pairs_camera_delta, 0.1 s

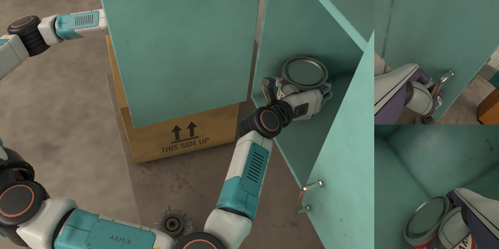R 289 -109 945, 15 -58 80, 99 9 -12, 93, tips 15 -10 122, 21 108 116, 4 104 123, -13 105 119, -28 100 99. L -123 -79 952, -27 95 -15, -94 -23 23, 0, tips 14 -45 120, 21 -50 120, 3 -48 120, -13 -53 120, -28 -50 106. Camera 1231, -4 -60 -80

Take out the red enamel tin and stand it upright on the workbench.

R: position x=+2 y=+0 z=+1 rotation rx=+0.0 ry=-0.1 rz=+0.1 grip=-8 thumb thumb_x=-1 thumb_y=+39 thumb_z=-1 index index_x=+0 index_y=-17 index_z=+4 middle middle_x=+1 middle_y=-15 middle_z=+1 ring ring_x=+0 ring_y=-10 ring_z=+3 | L: position x=+3 y=-1 z=+1 rotation rx=+0.1 ry=-0.3 rz=+0.1 thumb thumb_x=+10 thumb_y=-34 thumb_z=-23 index index_x=-2 index_y=+18 index_z=-9 middle middle_x=+1 middle_y=+6 middle_z=-4 ring ring_x=+2 ring_y=+7 ring_z=-3 little little_x=+0 little_y=-1 little_z=+0
